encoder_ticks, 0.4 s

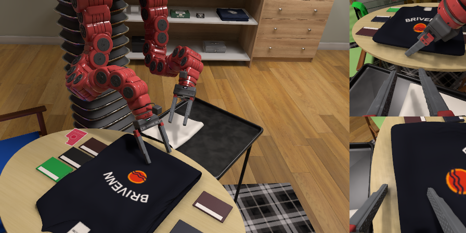R joints 15 5 27 32 52 -31 -154, 593 -308 819, 58 -10 -81, -16 -99 1, 80. L joints -14 6 -11 30 19 -34 139, 559 -166 870, 35 -73 -59, -91 -42 0, 44. Torso joints 613. Camera 1097 -891 1535, -49 65 -58, 77 64 6
2221,2108,2355,2415,2645,1695,295,80,1894,2120,1927,2389,2265,1662,3634,44,613

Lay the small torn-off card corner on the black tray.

2222,2109,2358,2411,2660,1698,289,40,1894,2119,1927,2389,2266,1662,3633,44,613
